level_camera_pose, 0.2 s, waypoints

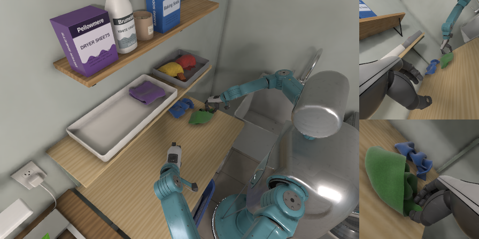R 232 912 893, -2 100 1, -85 -3 53, 22, tips 15 30 123, 21 66 125, 4 68 125. L 5 710 414, 2 91 42, -4 42 -91, 42, tips 15 -18 124, 21 -75 126, 4 -76 125. Base. Camera 1787, 2 75 66, 100 -3 0
R558728473498600501415497553022t500500500i500500500m500500500 L501677353502591542496542409042t500500500i500500500m500500500 B500500500

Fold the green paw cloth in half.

R558729473498600501415498553008t501509498i500493498m500497499 L501677354502591542496542409043t500501500
